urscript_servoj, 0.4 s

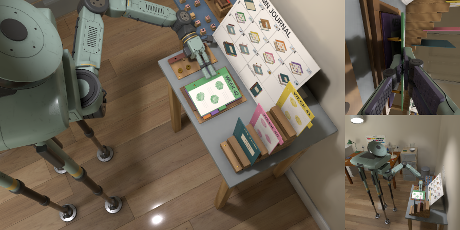R joints -82 97 121 94 -7 64 29, 678 110 824, 25 -94 -21, 5 -20 98, 2. Torso joints 616. Base. Camera 425 -567 2198, 5 37 -93, 98 -22 -3
servoj([-1.4359, 1.6861, 2.1097, 1.6409, -0.1200, 1.1146, 0.5117])
rq_move(250)
set_torso([0.616])
set_base([0.000, 0.000, 0.0000])

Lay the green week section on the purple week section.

servoj([-1.4379, 1.6925, 2.1106, 1.6481, -0.1171, 1.1029, 0.5109])
rq_move(213)
set_base([0.000, 0.000, 0.0001])
